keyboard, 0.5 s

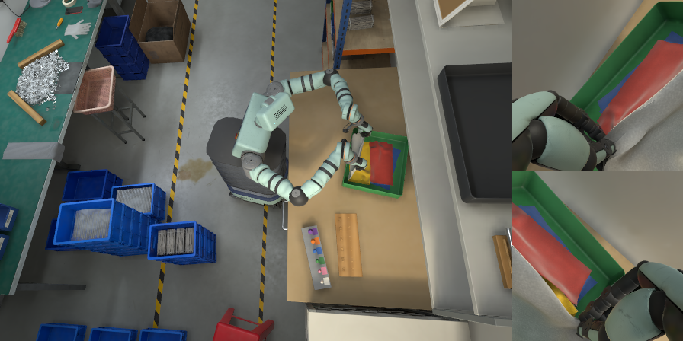R 325 1451 568, 0 100 0, 96 0 -28, 0, tips 13 31 104, 18 40 105, 3 37 104. L 372 1451 745, 0 100 1, -96 0 28, 0, tips 18 -40 102, 16 -50 104, 4 -32 102. Base. Camera 1592, -12 92 37, 99 13 0

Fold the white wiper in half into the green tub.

R> d23 f15 s6 j1 L> d22 f15 s7 j1
